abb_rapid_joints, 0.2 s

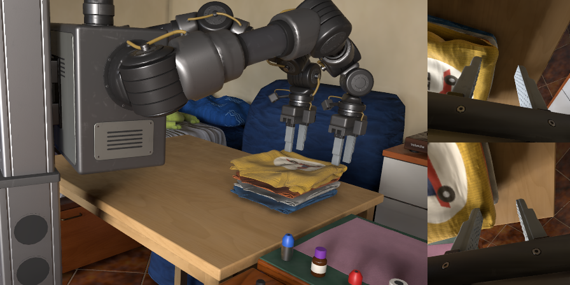R joints 110 3 -136 58 -61 43 -137, 654 -160 877, -5 2 -100, 97 24 -5, 48. L joints 110 -17 -136 51 -57 49 88, 618 -11 877, -5 -1 -100, 97 25 -6, 48. Torso joints 618. Base. Camera -238 -967 1193, 50 83 -24, 86 -51 5
T_ROB_R: MoveAbsJ [110.0,2.6,-135.6,57.7,-61.4,43.2,-136.8], vmax, fine, tool0;
T_ROB_R: g_MoveTo 48.1;
T_ROB_L: MoveAbsJ [110.0,-16.5,-136.2,51.4,-57.1,49.4,88.1], vmax, fine, tool0;
T_ROB_L: g_MoveTo 48.0;
Set_torso [617.7];
Set_base [0.0,0.0,0.0];

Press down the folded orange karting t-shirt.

T_ROB_R: MoveAbsJ [110.4,2.2,-135.8,56.2,-60.7,43.1,-137.1], vmax, fine, tool0;
T_ROB_R: g_MoveTo 50.2;
T_ROB_L: MoveAbsJ [110.8,-16.6,-136.5,51.0,-57.0,48.0,87.9], vmax, fine, tool0;
T_ROB_L: g_MoveTo 51.0;
